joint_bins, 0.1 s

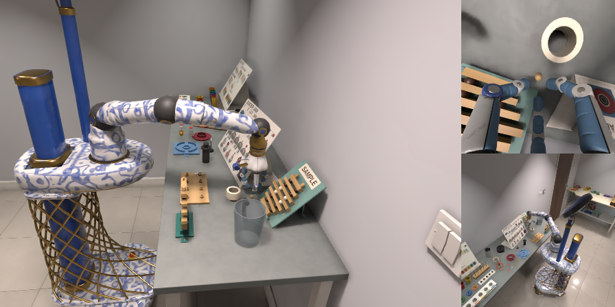R joints 42 70 56 58 -55 75 -78, 639 -200 52, 0 -1 -100, 12 99 -1, 31, tips 0 -24 146, 20 12 146, -20 12 146. Torso joints 572. Base. Camera 375 -1176 701, 15 88 -45, 99 -14 5

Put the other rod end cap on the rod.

130 132 131 130 122 126 128 51 128 128 128 127 127 127 129 127 128 129 128 128 128
